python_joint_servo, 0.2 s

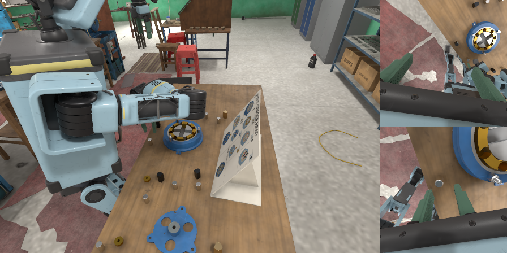R joints 84 6 -106 114 -111 81 62, 242 35 98, 1 0 -100, 77 -64 0, 38. L joints -13 143 37 104 138 -82 38, 382 266 480, 0 0 -100, 0 -100 0, 110. Torso joints 515. Base. Camera 39 -788 745, 36 70 -62, 86 -50 -6
right.servo_j([1.462, 0.099, -1.844, 1.990, -1.930, 1.409, 1.082])
right.gripper.move(0.038)
left.servo_j([-0.220, 2.494, 0.639, 1.816, 2.409, -1.438, 0.660])
left.gripper.move(0.110)
torso.move(0.515)
base.move(0.000, 0.000, 0.000)

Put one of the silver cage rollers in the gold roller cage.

right.servo_j([1.416, 0.077, -1.881, 1.975, -1.980, 1.391, 1.106])
